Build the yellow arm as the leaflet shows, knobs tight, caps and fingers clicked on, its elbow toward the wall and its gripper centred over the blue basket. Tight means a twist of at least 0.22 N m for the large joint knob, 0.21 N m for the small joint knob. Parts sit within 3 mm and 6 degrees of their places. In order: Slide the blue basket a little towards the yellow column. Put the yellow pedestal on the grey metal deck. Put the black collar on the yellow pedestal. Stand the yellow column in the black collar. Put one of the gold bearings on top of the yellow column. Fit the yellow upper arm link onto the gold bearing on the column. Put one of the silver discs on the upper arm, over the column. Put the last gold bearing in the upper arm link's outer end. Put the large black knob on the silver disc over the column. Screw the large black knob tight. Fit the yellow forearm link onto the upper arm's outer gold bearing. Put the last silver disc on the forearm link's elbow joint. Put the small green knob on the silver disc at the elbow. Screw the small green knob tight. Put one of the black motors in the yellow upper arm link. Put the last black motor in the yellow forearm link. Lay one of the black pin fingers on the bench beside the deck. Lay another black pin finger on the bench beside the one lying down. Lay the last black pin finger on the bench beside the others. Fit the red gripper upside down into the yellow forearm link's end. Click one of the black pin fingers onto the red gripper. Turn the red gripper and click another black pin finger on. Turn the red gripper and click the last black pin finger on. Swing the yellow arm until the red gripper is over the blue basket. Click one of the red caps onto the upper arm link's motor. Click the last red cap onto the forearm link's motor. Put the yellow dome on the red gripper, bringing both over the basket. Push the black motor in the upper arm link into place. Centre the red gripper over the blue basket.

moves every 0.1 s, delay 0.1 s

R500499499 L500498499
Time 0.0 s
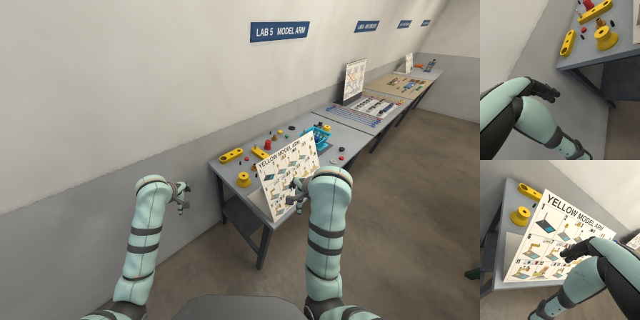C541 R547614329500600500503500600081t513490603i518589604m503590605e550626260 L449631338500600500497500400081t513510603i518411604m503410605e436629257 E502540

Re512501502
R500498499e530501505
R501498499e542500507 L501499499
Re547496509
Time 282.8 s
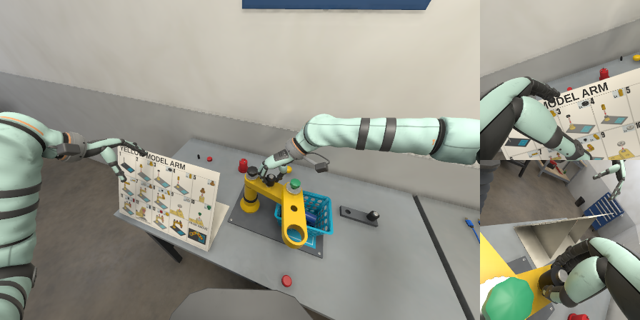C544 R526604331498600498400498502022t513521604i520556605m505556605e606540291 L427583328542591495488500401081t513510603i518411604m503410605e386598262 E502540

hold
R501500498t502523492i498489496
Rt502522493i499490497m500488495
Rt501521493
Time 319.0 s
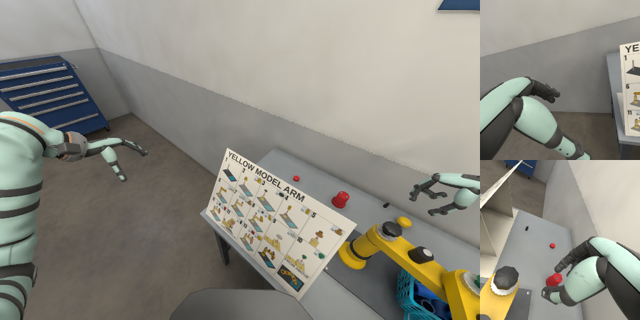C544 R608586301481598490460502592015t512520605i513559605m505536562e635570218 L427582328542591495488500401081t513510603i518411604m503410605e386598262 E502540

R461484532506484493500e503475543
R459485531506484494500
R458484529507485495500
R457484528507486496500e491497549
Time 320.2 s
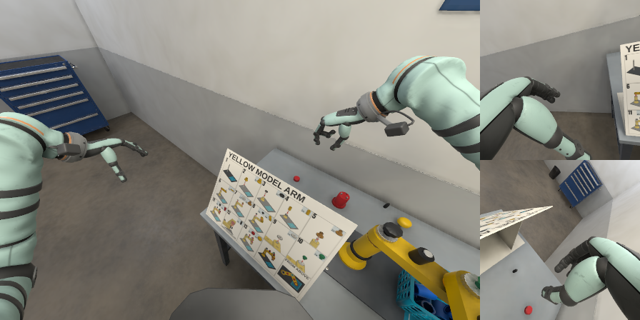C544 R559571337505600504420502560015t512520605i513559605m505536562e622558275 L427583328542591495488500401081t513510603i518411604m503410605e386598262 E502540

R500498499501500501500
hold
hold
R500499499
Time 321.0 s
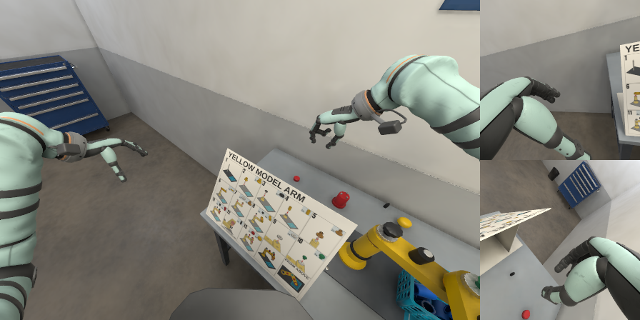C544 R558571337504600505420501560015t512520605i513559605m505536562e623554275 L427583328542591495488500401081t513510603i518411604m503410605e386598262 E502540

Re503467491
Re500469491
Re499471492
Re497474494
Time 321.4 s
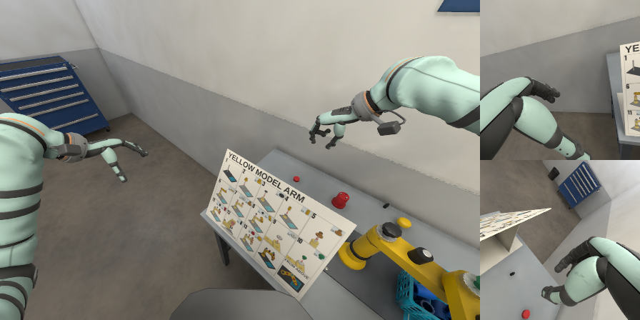C544 R558571338505600505420501560015t512520605i513559605m505536562e625539271 L427583328542591495488500401081t513510603i518411604m503410605e386598262 E502540

Re496476495
Re495476495
Re494477496
hold
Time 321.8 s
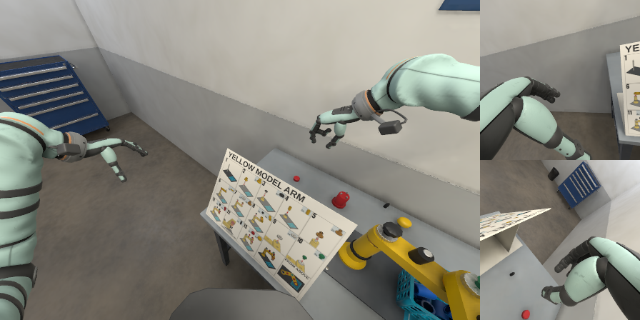C544 R558571338504600505420500560015t512520605i513559605m505536562e623528267 L427583328542591495488500401081t513510603i518411604m503410605e386598262 E502540

hold
hold
hold
R497511504500499500500e496501507
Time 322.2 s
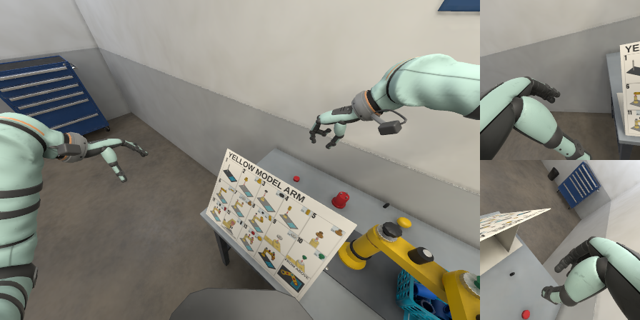C544 R558571338504600505420500560015t512520605i513559605m505536562e622525267 L427583328542591495488500401081t513510603i518411604m503410605e386598262 E502540

R492524509501498499500
R489534513502497499500
R488542514503495499500
R488545514503494498500
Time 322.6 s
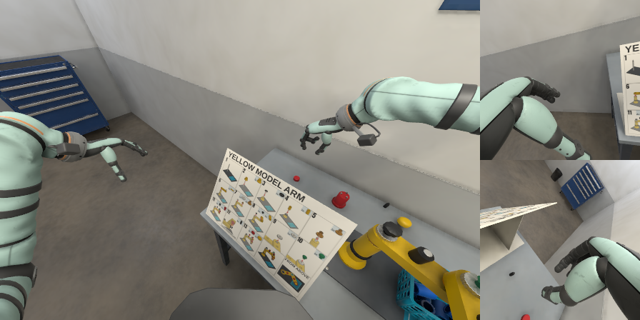C544 R555583343505600507417501556015t512520605i513559605m505536562e620527272 L427582328542591495488500401081t513510603i518411604m503410605e386598262 E502540

R488545514504493498500
R487545513505492498500e488523523
R486545511505492498500e486525522
R485545510505492498500e485528521
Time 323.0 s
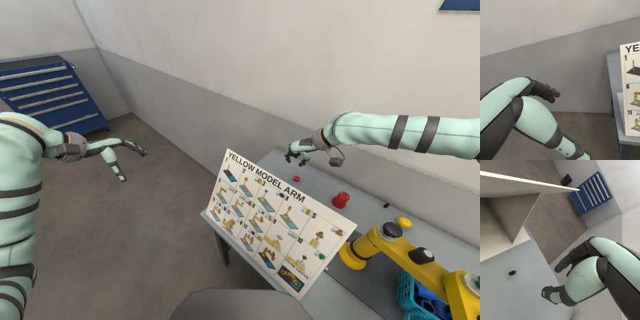C544 R549604349508599512412501547015t512520605i513559605m505536562e615537282 L427583328542591495488500401081t513510603i518411604m503410605e386598262 E502540

R484546509505492498500e484528519
R483545509505493499500
R483546508505493499500
R484546507505493499500
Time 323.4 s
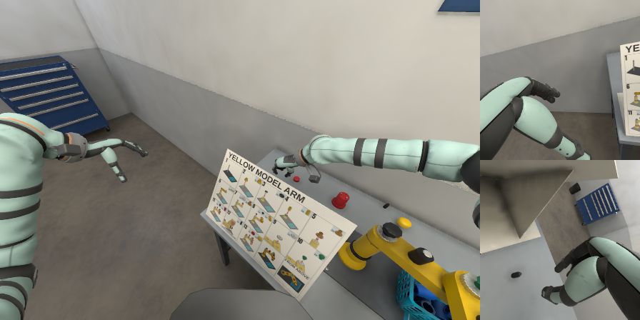C544 R542625354508598519407501536015t512520605i513559605m505536562e608550291 L427583328542591495488500401081t513510603i518411604m503410605e386598262 E502540

R485544507504495499500
R489535505503497499500
R493524503
R497512501
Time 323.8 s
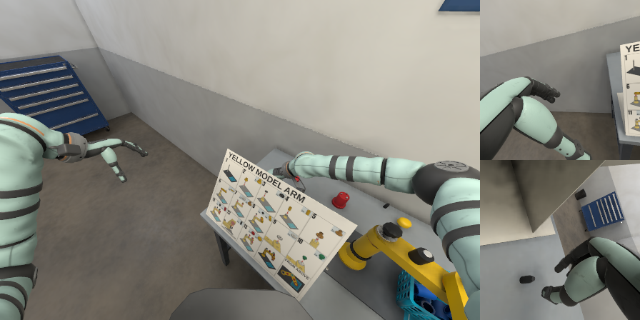C544 R536641357508597524404501530015t512520605i513559605m505536562e601564295 L427583328542591495488500401081t513510603i518411604m503410605e387598262 E502540

R499503499
hold
hold
hold
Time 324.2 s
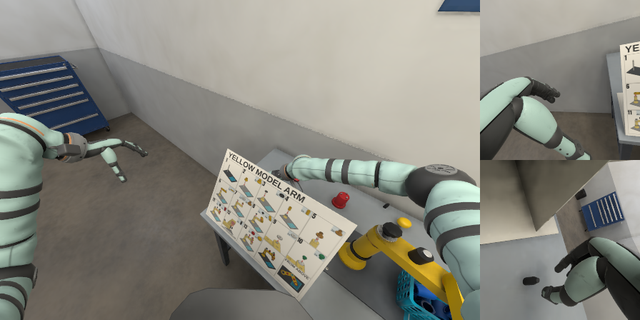C544 R535645358508597525404501529015t512520605i513559605m505536562e599567296 L427583328542591495488500401081t513510603i518411604m503410605e386598262 E502540

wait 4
R501505498
R501513498500500501500t500502500i500498500
R501517498t500505499i500496499
R500517497t500502500i500498500e495512500
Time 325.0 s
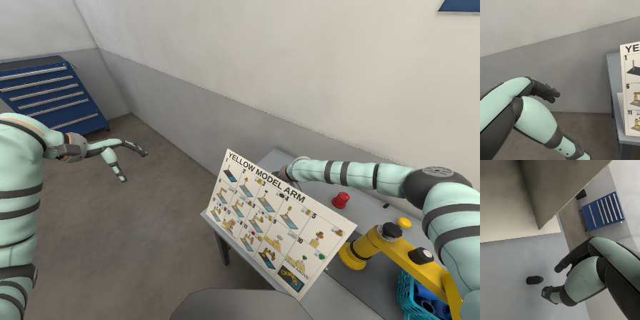C544 R536648358508597525404500530015t512520605i513558605m505536562e599569295 L427583328542591495488500401081t513510603i518411604m503410605e387598262 E502540

R500515498t500503500i500498500e495510500
R500511499t501506499i501495499m500500498e495510500
R500505498t500499500i500500501m500501500e497506500
Ri500502500e499503500
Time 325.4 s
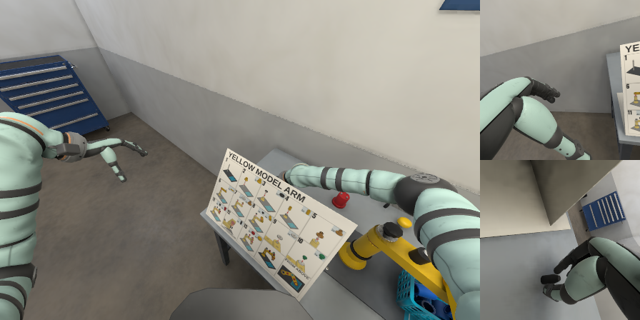C544 R535654357508597524404500529010t513524604i513556605m505536562e597574295 L427583328542591495488500401081t513510603i518411604m503410605e386598262 E502540

R501499499
Rt500502500i500497500m500500501
Rt500505500
Ri500496500
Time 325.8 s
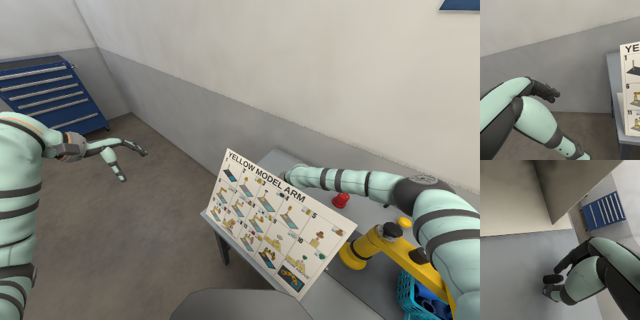C544 R535655357508597525404500529011t513523604i513556605m505537562e597574295 L427582328542591495488500401081t513510603i518411604m503410605e386598262 E502540

Rt500504500i500495500
Rt500504500i500495500
Rt500504500i500495500
Rt500502499i500497499
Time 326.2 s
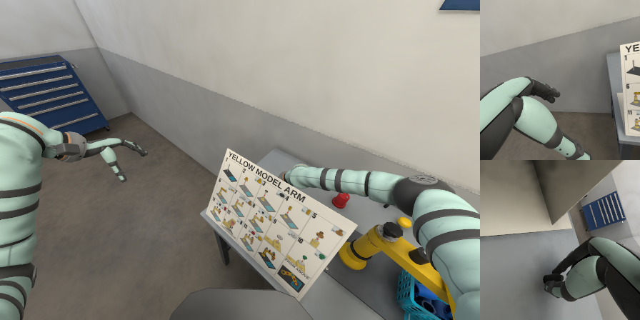C544 R535655357508597525404500529003t513528605i513551606m505537562e597574295 L427583328542591495488500401081t513510603i518411604m503410605e386598262 E502540

Rt501506498i501494498m500500498
R501496499i501493497m500500497
R500486499t500508498i501493498
R500474498m500500497
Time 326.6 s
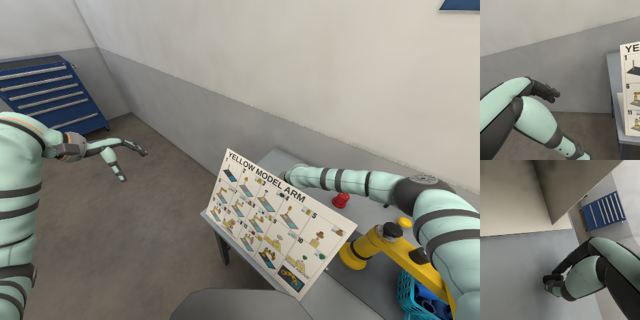C544 R536655357508597525404500529002t513528604i513549605m506537561e597574295 L427583328542591495488500401081t513510603i518411604m503410605e386598262 E502540

R500462498
R501453498t501507498m500500497e509468501
R500449498e509466500
R500447497e509468497
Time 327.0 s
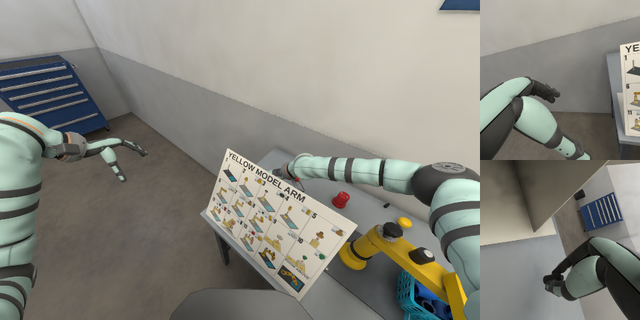C544 R536640357508597525404500530002t512529604i513550606m506537558e601563295 L427583328542591495488500401081t513510603i518411604m503410605e386598262 E502540

R501447494m500500498e510470495
R502446492e510469493
R503448489e510469491
R503448485e511471488
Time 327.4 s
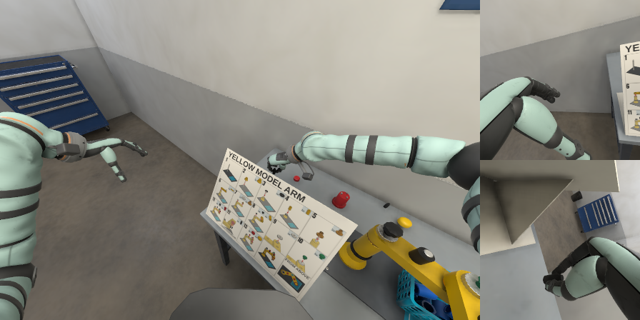C544 R536616355508596525405500530002t513529604i513550606m506537555e606548293 L427582328542591495488500401081t513510603i518411604m503410605e386598262 E502540

R504450480e512472485
R505451476e511472483
R506453473
R506455471
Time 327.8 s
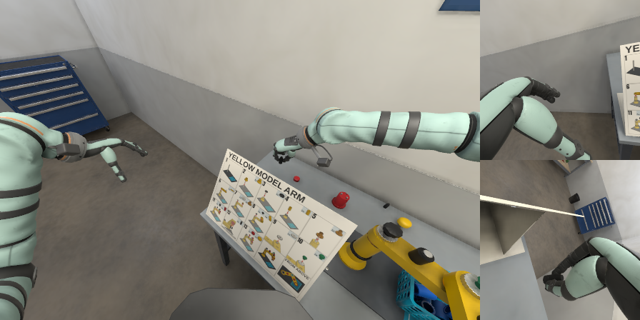C544 R537595348508596525405500530002t513529604i513550606m506537555e611535286 L427583328542591495488500401081t513510603i518411604m503410605e386598262 E502540

R506455471
R505457472
R505464477499499500500
R504475483
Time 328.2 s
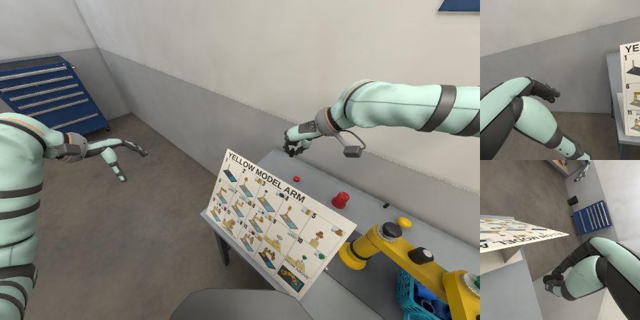C544 R540576336507596525405499530002t513529604i513550606m506537555e617526276 L427583328542591495488500401081t513510603i518411604m503410605e386598262 E502540

R502486490
hold
hold
hold
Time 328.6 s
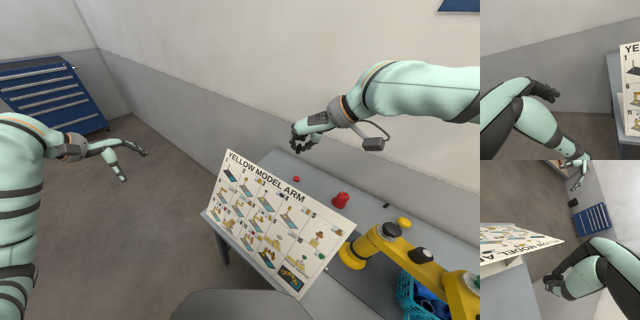C544 R541570331507597525404500529002t513529604i513550606m506537555e619523272 L427583328542591495488500401081t513510603i518411604m503410605e386598262 E502540

hold
B495494500
B486484500
B477473500
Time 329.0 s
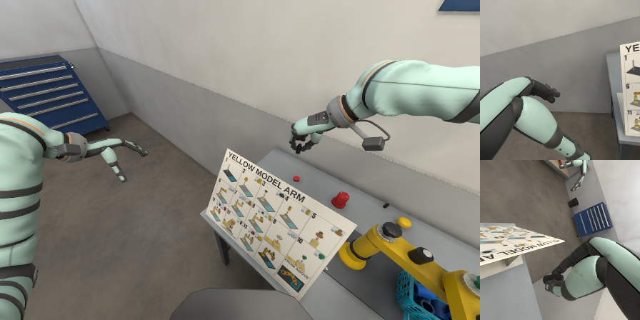C544 R541570331508597524404500529002t513529604i513550606m506537555e620523271 L428583328542591495488500401081t513510603i518411604m503410605e388598261 E502540

B470464499
B465459499
B463457499
B464458499
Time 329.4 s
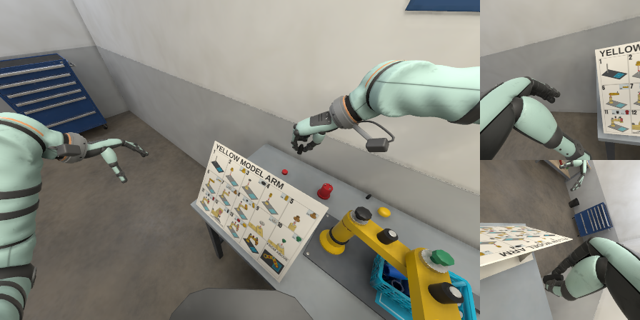C544 R542569330507597525404500529002t513529604i513550606m506537555e620523270 L428583327542591495488500401081t513510603i518411604m503410605e386598261 E502540

B469463499
B476472499
B484482499
hold
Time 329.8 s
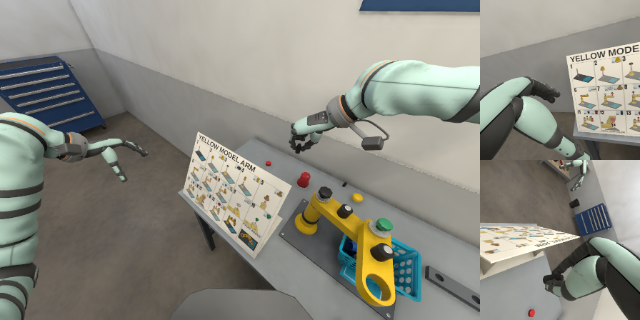C544 R540570332507597525404499529002t513529604i513550606m506537555e617524274 L427582329541591496488501401081t513510603i518411604m503410605e385598264 E502540

hold
hold
hold
hold
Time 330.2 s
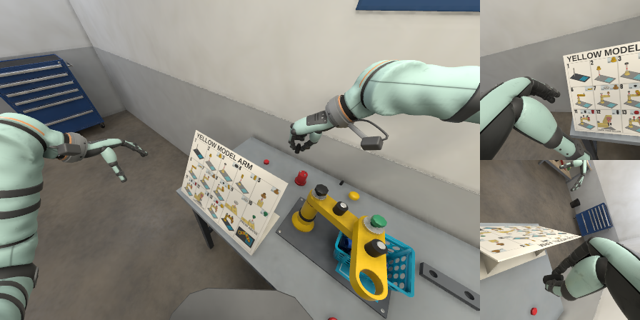C544 R541570331507597524404500529002t513529604i513550606m506537555e619523272 L427583328542591495488500401081t513510603i518411604m503410605e387598262 E502540

hold
hold
hold
hold
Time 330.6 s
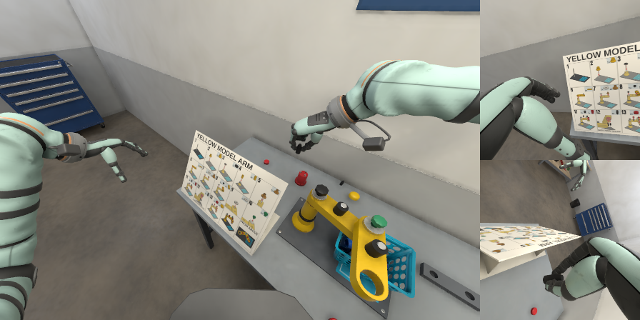C544 R541570331507597525404500529002t513529604i513550606m506537555e618523272 L427583328542591495488500401081t513510603i518411604m503410605e386598262 E502540

hold
Re503515505
Re505528509
Re505534510
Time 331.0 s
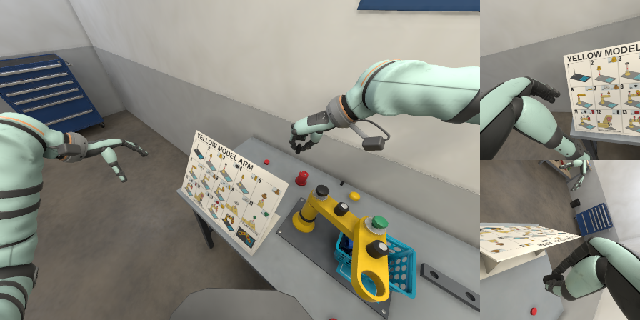C544 R541570331507597525404500529002t513529604i513550606m506537555e619526272 L427583328542591495488500401081t513510603i518411604m503410605e387598262 E502540

Re503536511
R500499499e500537512 Le500499501
Re497540513
Re493542514
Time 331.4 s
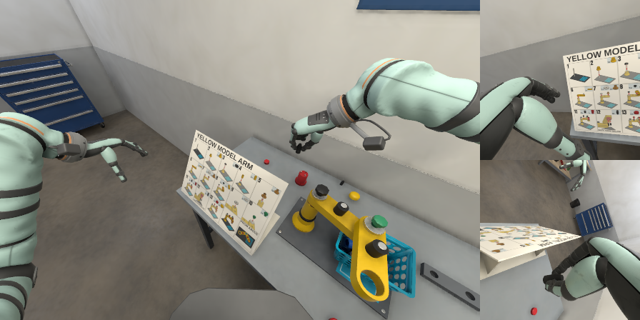C544 R541569331507597524404500529002t513529604i513550606m506537555e620541277 L427583328542591495488500401081t513510603i518411604m503410605e386598262 E502540

Re490544514
Re484544515
Re478545516
Re473544516
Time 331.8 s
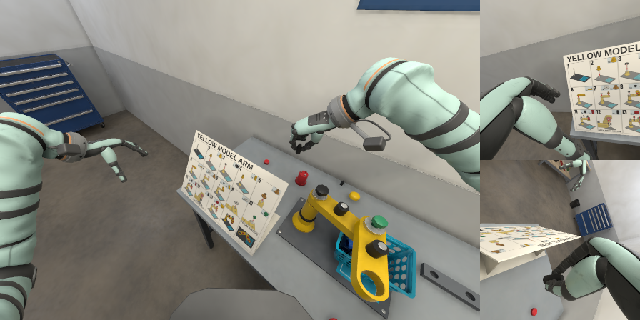C544 R541570331507597524404499529002t513529604i513550606m506537555e616560283 L427583328542591495488500401081t513510603i518411604m503410605e386598262 E502540

Re469541515
R500498499e475528511
Re487512505
hold
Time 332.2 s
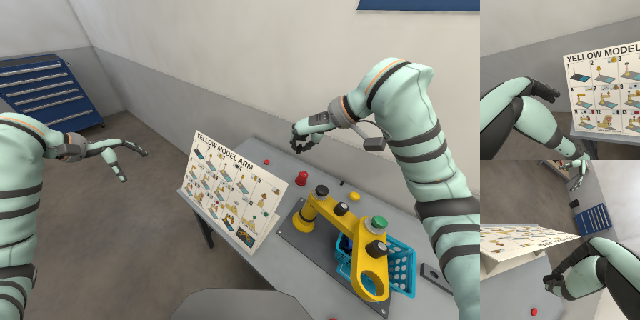C544 R541570331506597524404499529002t513529604i513550606m506537555e605577288 L427583328542591495488500401081t513510603i518411604m503410605e386598262 E502540

hold
hold
R507486496
R517476492499502500500
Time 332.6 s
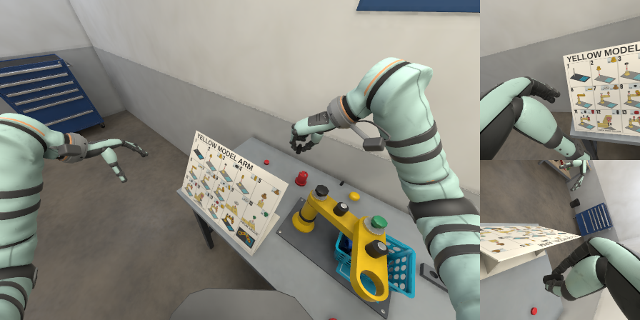C544 R541570331507597524404500529002t513529604i513550606m506537555e604578289 L427583328542591495488500401081t513510603i518411604m503410605e386598262 E502540

R531482486496505501500
R542493481493508503500e532493472
R548505479492511504500e532504464
R548515479491512504500e530510458
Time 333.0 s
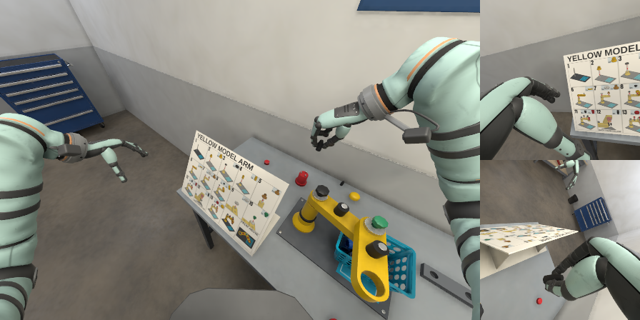C544 R553563325507598519407499536002t513529604i513550606m506537555e615571282 L427583328542591495488500401081t513510603i518411604m503410605e387598262 E502540

R546520479490512504500e526512455
R544521478489513504500e522512454
R541521477489514505500e518514453
R539521476490514506500e514514453
